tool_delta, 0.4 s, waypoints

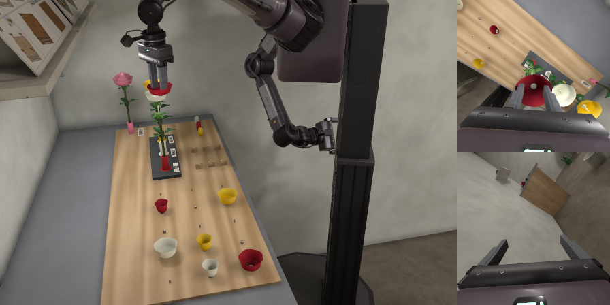R 432 719 1491, 91 18 37, 9 79 -61, 110. L -217 383 1167, -1 100 0, -66 0 75, 40. Base. Camera 1552, -2 46 89, 100 4 0

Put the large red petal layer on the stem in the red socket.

R500499499500500500500 L494495518501499500501 B500500500
